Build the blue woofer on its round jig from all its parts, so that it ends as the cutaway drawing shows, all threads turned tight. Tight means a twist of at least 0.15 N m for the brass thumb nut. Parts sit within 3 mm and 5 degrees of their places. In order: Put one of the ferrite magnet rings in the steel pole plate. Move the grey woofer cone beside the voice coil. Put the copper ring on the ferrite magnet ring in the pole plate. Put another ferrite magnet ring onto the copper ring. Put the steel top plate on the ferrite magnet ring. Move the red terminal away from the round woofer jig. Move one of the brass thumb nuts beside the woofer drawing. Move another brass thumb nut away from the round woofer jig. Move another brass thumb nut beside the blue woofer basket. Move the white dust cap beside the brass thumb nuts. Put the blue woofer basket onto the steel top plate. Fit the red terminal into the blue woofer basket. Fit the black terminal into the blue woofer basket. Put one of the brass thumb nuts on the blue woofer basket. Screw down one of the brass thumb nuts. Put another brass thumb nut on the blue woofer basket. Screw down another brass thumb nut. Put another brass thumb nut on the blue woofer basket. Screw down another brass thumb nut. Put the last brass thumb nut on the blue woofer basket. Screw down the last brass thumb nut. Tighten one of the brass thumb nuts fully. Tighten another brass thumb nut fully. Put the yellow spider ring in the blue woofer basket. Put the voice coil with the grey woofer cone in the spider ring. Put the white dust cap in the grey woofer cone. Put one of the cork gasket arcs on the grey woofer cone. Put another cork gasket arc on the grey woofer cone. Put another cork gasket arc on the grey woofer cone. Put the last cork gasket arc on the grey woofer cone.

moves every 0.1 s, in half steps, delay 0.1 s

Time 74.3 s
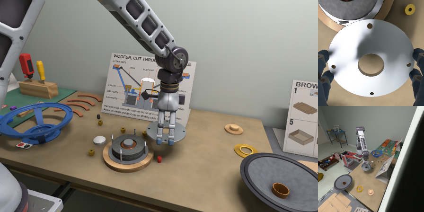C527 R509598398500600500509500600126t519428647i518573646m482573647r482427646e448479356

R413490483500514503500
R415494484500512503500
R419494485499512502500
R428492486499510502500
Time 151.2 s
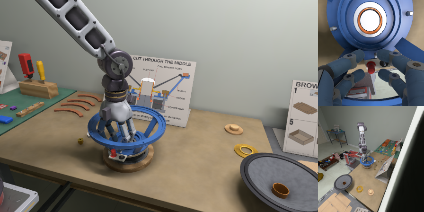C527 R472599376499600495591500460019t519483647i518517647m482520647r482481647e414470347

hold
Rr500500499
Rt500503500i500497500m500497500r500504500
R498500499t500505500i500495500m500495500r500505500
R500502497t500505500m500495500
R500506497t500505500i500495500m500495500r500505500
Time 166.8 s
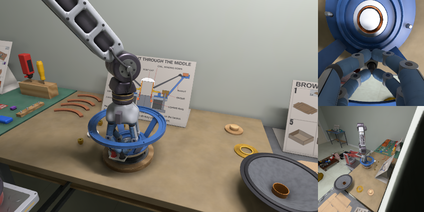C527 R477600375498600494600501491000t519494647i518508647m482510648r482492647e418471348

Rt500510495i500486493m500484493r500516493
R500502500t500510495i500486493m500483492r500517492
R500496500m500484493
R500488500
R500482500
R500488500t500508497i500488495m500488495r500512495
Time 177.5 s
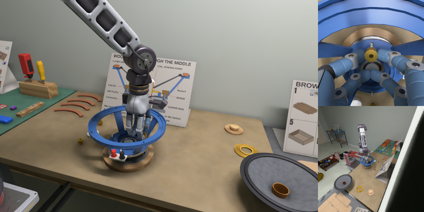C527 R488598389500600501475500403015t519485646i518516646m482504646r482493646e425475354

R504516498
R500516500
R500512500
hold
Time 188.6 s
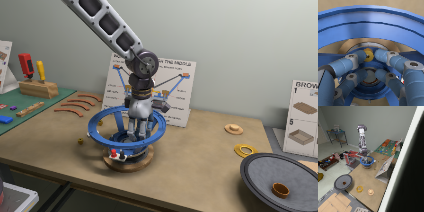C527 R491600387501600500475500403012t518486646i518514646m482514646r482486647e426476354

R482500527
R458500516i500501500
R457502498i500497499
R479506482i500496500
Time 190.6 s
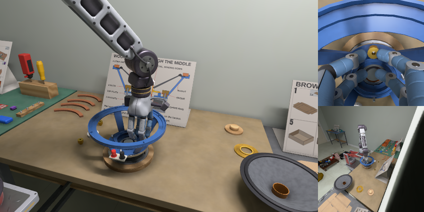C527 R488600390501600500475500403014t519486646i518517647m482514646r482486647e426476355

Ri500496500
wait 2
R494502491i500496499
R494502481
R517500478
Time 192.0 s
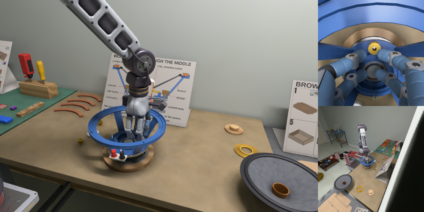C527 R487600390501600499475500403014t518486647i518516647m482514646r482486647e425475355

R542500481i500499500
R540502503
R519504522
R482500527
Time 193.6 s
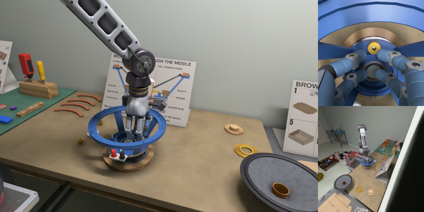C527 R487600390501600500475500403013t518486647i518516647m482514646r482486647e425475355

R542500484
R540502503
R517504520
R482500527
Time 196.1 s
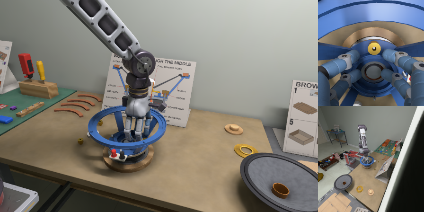C527 R487601391500600500475500403035t518475647i518526646m482525647r482475647e426476355

R499464494
R499436494
R499418502
R502426527500504500500
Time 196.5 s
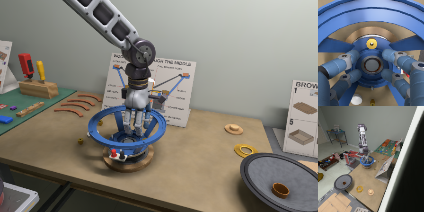C527 R487591390500600500475500403035t518475647i518525647m482525647r482475647e422474353

R508450556500506500500
R514474588500510500500
R517488610500514500500
R518498623499514502500
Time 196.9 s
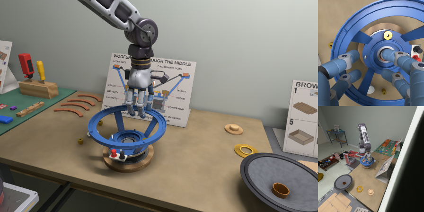C527 R489581403501600500470500405034t518475647i518525647m482525647r482475647e419473354

R519500622500514500500
R519508612500514500500
R515518596502512501500
R510542567503508500500
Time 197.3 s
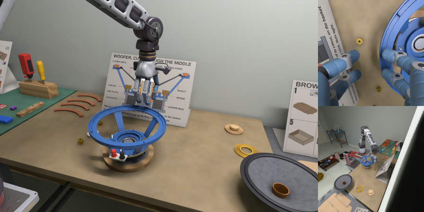C527 R493582427500600499460499408034t518475647i518525647m482525647r482475647e427481369

R504564538501504498500
R502576514
R502578504
R501578498
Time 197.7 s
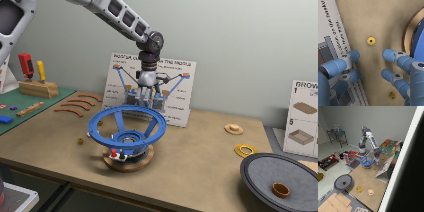C527 R493595435500600499457499409034t518475647i518525647m482525647r482475647e432488377

R498576499
R498568496
R498546499
R500526500
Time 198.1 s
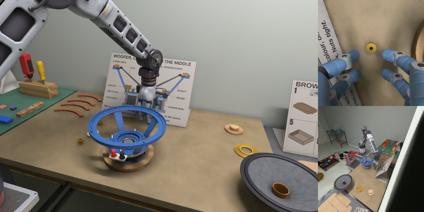C527 R494609435500600499458499409034t518475647i518525647m482525647r482475647e437493381

hold
hold
hold
R500514500502500501500
R498526499
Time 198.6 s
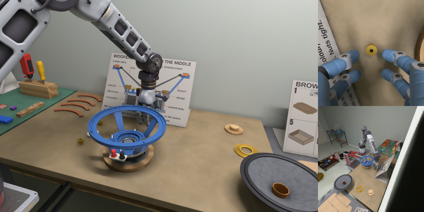C527 R494612435501600500458500409034t518475647i518525647m482525647r482475647e437494382

R500532497
R498524499500502500500
R500514500
R500504500
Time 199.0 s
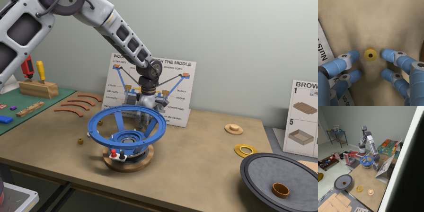C527 R493617434500600500457500410034t518475647i518525647m482525647r482475647e439496383

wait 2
Rt500503500i500496500m500497500r500503500
Rt500505500i500495500m500495500r500505500
Rt500505500i500495500r500505500
Rt500505500i500495500m500495500r500505500
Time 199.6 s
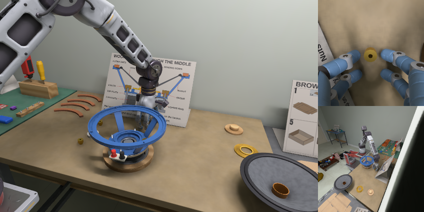C527 R493617434500600500457500410029t518478647i518522647m482523647r482477647e439496384

Rt500505500i500495500m500495500r500505500
Rt500505500i500495500m500495500r500505500
Rt500502500i500494500m500495500r500505500
Rt500499500i500499500m500495500r500505500
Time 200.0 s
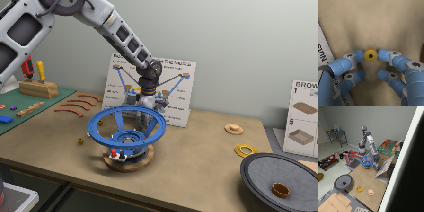C527 R493617434500600500457500410019t518483647i518517647m482517647r482483647e439496384

Ri500500499m500495500r500505500
Rm500495500r500505500
Rm500495500r500505500
Rm500495500r500505500
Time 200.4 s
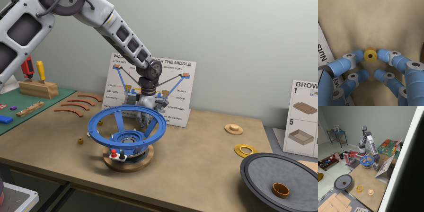C527 R493617434500600500457500410020t518482647i518517647m482511647r482489647e439496384

Rm500495500r500505500
Rt500504498i500495498m500496498r500504498
Rt500509497i500489496m500491495r500509495
Rt500512496i500483494m500485492r500515492
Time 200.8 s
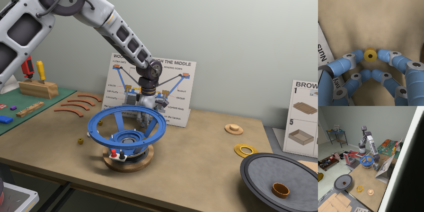C527 R493617434500600500457500410019t518482647i518517646m482507647r482493647e439496384

Ri500483494
Rt500511496m500486493r500514493
hold
R500494500
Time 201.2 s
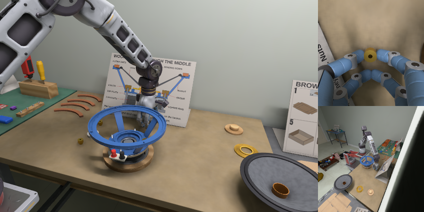C527 R493617434500600500457500410015t518484646i518515646m482506646r482495646e439496384

R500484500
R500474500
R500470500
R500476500
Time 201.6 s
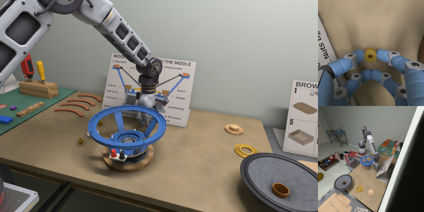C527 R493615434500600500457500410015t518484646i518515646m482506646r482495646e439495383

R500488500
hold
hold
hold
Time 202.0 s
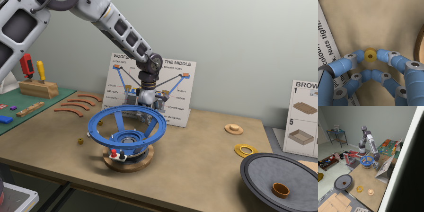C527 R493611434500600500457500410015t518484646i518515646m482506646r482495646e438494382

R500484500
R500464500
R500430500
R500406500500496500500
R497390490500482500500
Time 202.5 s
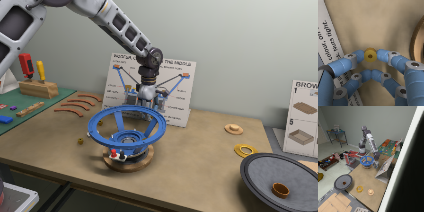C527 R493604434500600500457500410015t518484646i518515646m482506646r482495646e435491380

R492396477499466502500
R488418463499446502500
R485446454500432500500
R481468448500424500500
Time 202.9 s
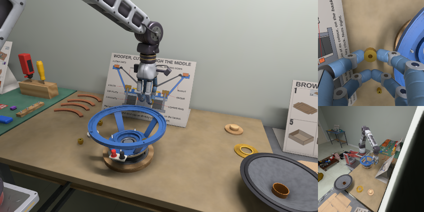C527 R492583430500600500479500402015t518484646i518515646m482506646r482495646e428483372

R480482447500424500500
R481494448499424502500
R482498447499424502500
R481500448499422502500
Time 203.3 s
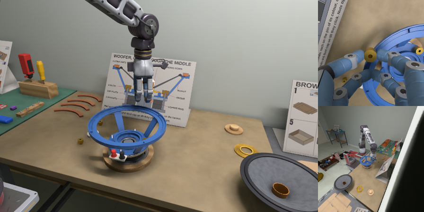C527 R488579419500600500532500405015t518484646i518515646m482506646r482495646e422477364

R481502448500424500500
R483522450500426500500
R482546451500430500500
R484568455499434502500
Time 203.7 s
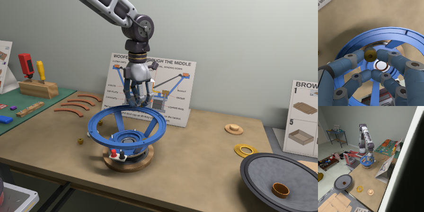C527 R484580408500600500577500436015t518484646i518515646m482506646r482495646e418474358

R484572458500438500500
R489562472500458500500
R494544485500480500500
R500524497
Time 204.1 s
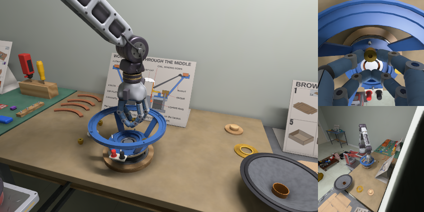C527 R481594400500600499596500472015t518484646i518515646m482506646r482495646e420474357

R501508498500498500500
R500500500
hold
hold
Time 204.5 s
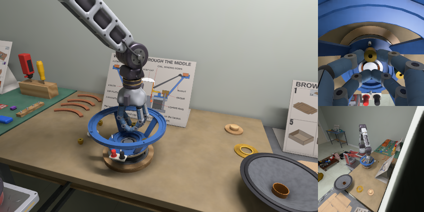C527 R481597400500600499597500476015t518484646i518515646m482506646r482495646e422475358

R501500508
R504504515
R502510514501502498500
R501514508
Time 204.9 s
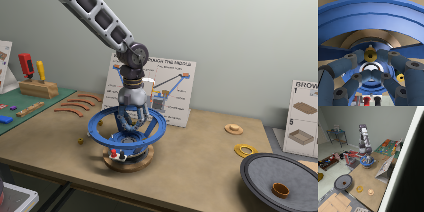C527 R481598401500600499597500475015t518484646i518515646m482506646r482495646e422475359

R500516503
R502516501
R500510500
hold
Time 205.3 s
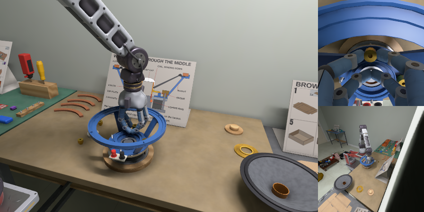C527 R482601402500600500597500475015t518484646i518515646m482506646r482495646e424476360

hold
hold
Rt500506498i500492497m500493497r500507497
Rt500499500i500499500m500499500r500501500
Ri500501500m500501500r500499500
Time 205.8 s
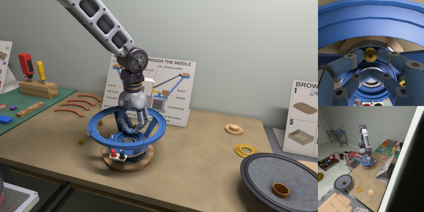C527 R482601402500600500597500475016t518483647i518516646m482506646r482494646e424477360

hold
Rt500500499i500500499m500501499r500499499
Rt500499500i500501500
Rt500497500i500503500m500502500r500498500
Rm500502500r500498500
Rt500499500i500501500m500504501r500496501
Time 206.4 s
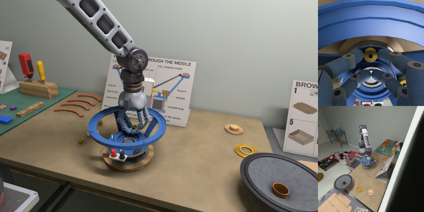C527 R482601402500600500597500475021t518481646i518518647m482508645r482492646e424477360

Rt500501500m500508501r500492501
R498498499t500502500i500498500m500508501r500492501
R498496496t500502500
R496494492
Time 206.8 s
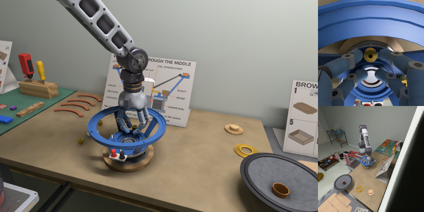C527 R481601402500600500597500475023t518481646i518519647m482515647r482485647e424477360

R495494486
R495496486
R499498492
hold
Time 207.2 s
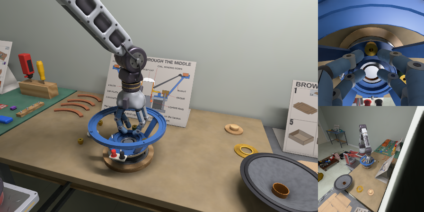C527 R481600400500600500597500475020t518482646i518518647m482518647r482482647e423475359

hold
hold
R507500498t500503500i500497500m500496500r500504500
R513500500t500503499i500495498m500494498r500506498
R517500520t500514495i500480492m500480492r500520492
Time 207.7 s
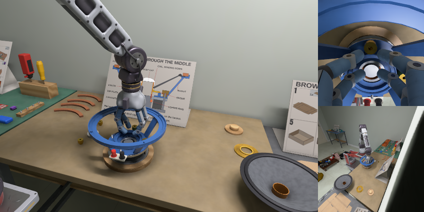C527 R481600399500600500597499475019t518482646i518517647m482517647r482483647e423475359

R515500544t500501500i500498500m500499500r500501500
R500502543t501507498i500498500m500497499r500503499
R480506520500500500500t501504499i500499500m500498500r500502500
R473500482t500500501i500504502m500505502r500495502
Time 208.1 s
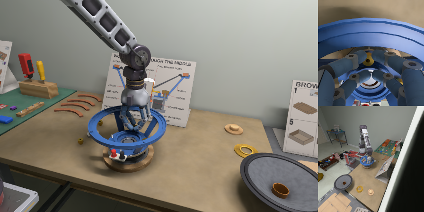C527 R483600405500600500597500475007t518486646i518510645m482509645r482491645e425477362

R482500457i500505503
R499502452i500502501
R515508476
R525506516i500499500
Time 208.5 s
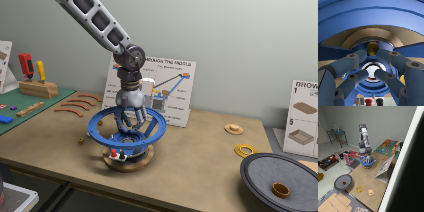C527 R480599400501600500597499475013t518487646i518515647m482513646r482487646e422475358

R518500543i500499500
R500502543
R481502518t501506498
R475498484
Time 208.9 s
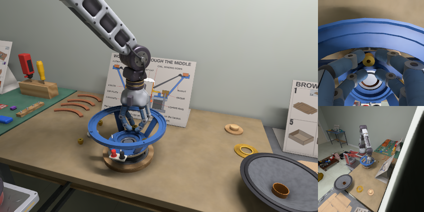C527 R483600405500600500597500475013t518485647i518514647m482514646r482487646e425477362

R484498458t501500500
R500500457t500499500
R516504479i500493498
R525502516i500495498
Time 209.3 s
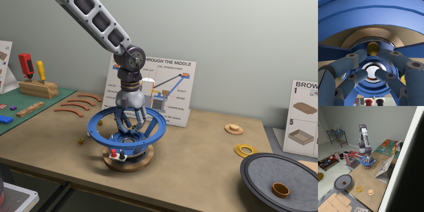C527 R480600400501600500597499475015t519486646i518517648m482514646r482486646e422475358

R519500542t500501500i500498499
R500502543i500500501
R481502518t501506499i500501501
R475498484t500502500
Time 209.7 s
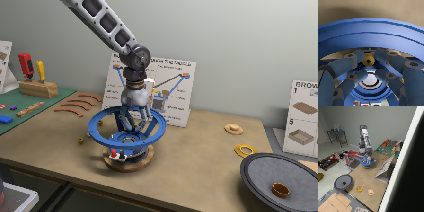C527 R483600405500600500597500475013t518485647i518513646m482514646r482486646e425477362

R482498457
R500502457t500499500i500497499
R517504480i500493498
R527502518i500495498
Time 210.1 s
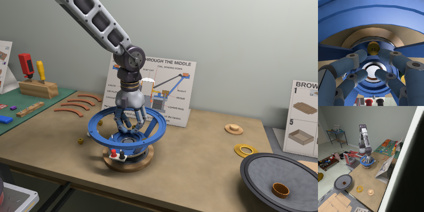C527 R480600400501600500597499475015t518487647i518517648m482514646r482486646e422475358

R519500542i500499499
R499502542t501505499
R481502518t500507498
R475498484t500502499
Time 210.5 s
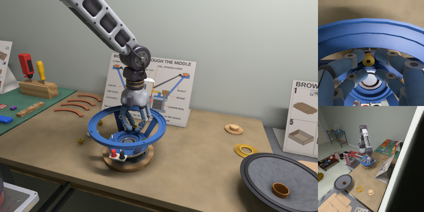C527 R483600405500600500597500475013t519485647i518514646m482514646r482486646e425477362

R482500457i500500501
R501500456
R517506480t500499501i500495500
R525504516
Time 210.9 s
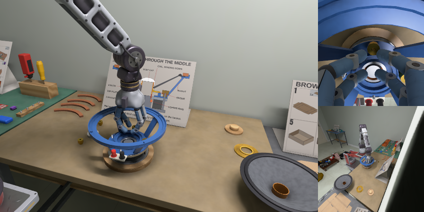C527 R480600400501600500597499475013t518487646i518516647m482514646r482486646e422475358

R519500542i500499500
R500502543t501504499
R481504518i500501500
R473500482
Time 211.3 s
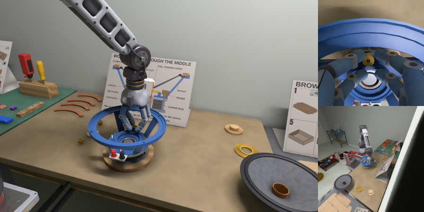C527 R483600405500600500597500475012t518485647i518513647m482514646r482486646e425477362

R482500457
R500502457
R517506480i500495499
R527502518i500496499
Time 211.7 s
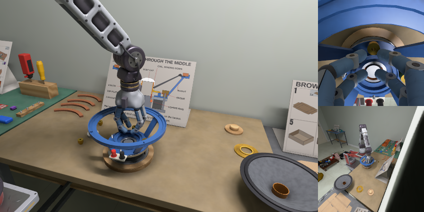C527 R480600400501600500597499475014t519486647i518516647m482514646r482486646e422475358

R519498542t500501500i500499500
R500502543
R481502518t501506498
R478498486t500501499
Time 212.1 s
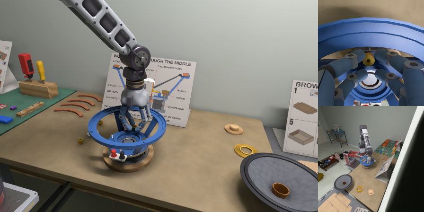C527 R483600405500600500597500475013t518485647i518514647m482514646r482486646e425477362

R488498463
R492502467i500498499
Ri500496499
Ri500496499
